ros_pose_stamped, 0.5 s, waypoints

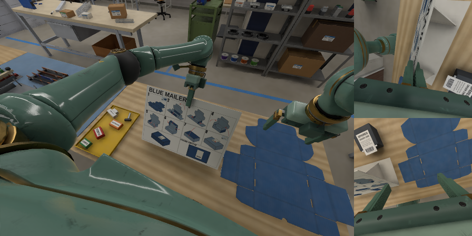R 436 -186 1194, 17 0 -98, 0 -100 0, 110. L 471 160 1139, -50 -2 -87, 87 4 -50, 3. Base. Head 26 53. Camera 88 32 1559, 55 26 -79, 43 -90 0
right_pose: {position: {x: 0.4360, y: -0.1857, z: 1.1936}, orientation: {x: 0.996, y: 0.001, z: 0.087, w: 0.001}}
right_gripper: {position: 0.1100}
left_pose: {position: {x: 0.4707, y: 0.1597, z: 1.1394}, orientation: {x: -0.666, y: -0.700, z: 0.187, w: 0.178}}
left_gripper: {position: 0.0028}
base: {forward: 0.0000, left: 0.0000, turn_left: 0.000}
head: {pan: 0.448, tilt: 0.918}

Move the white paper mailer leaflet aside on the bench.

right_pose: {position: {x: 0.4358, y: -0.1859, z: 1.1936}, orientation: {x: 0.996, y: 0.001, z: 0.087, w: 0.001}}
left_pose: {position: {x: 0.4998, y: 0.2260, z: 1.1628}, orientation: {x: -0.663, y: -0.702, z: 0.188, w: 0.178}}
left_gripper: {position: 0.0004}
head: {pan: 0.446, tilt: 0.918}
